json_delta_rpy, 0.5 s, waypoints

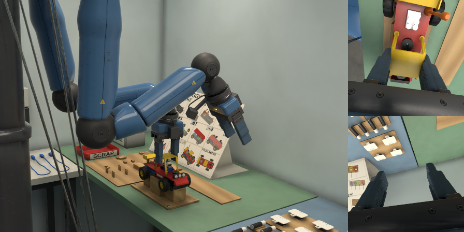R 439 -281 259, 50 -7 -87, 14 99 0, 68. L 387 -11 123, 0 0 -100, 100 -2 0, 48. Base. Camera -414 -1189 595, 56 80 -23, 82 -57 2

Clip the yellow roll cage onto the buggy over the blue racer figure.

{"right": {"position": {"x": 0.1, "y": 0.0, "z": 0.0}}, "left": {"position": {"x": 0.3, "y": 0.1, "z": -12.3}, "rotation": {"roll": 0.0, "pitch": 0.0, "yaw": 0.1}, "grip": 0.41}}
